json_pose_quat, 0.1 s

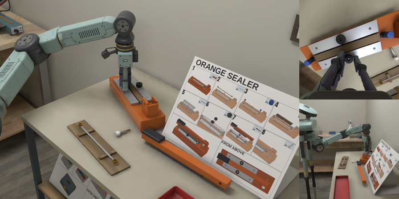R 755 -96 931, 0 0 -100, -68 -73 0, 25. Base. Camera -86 -970 1630, 63 56 -53, 68 -73 3
{"arm": {"position": [0.755, -0.096, 0.931], "rotation": [0.001, 0.931, -0.366, 0.003], "gripper": 0.025}, "base": [0.000, 0.000, 0.000]}

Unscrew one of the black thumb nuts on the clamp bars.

{"arm": {"position": [0.755, -0.095, 0.932], "gripper": 0.016}}
